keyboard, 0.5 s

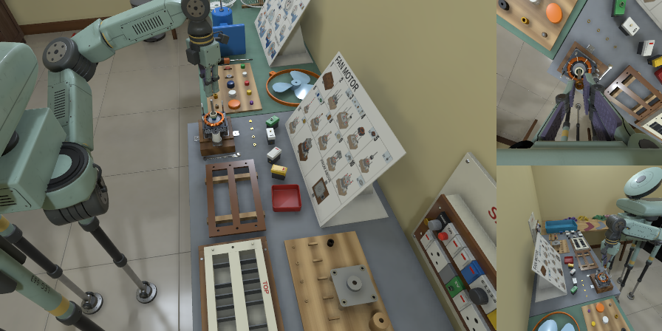R -137 569 812, 0 100 0, 69 0 -72, 13. Base. Camera 770, -3 75 66, 100 4 0

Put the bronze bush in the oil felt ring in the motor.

> a1 f12 x4
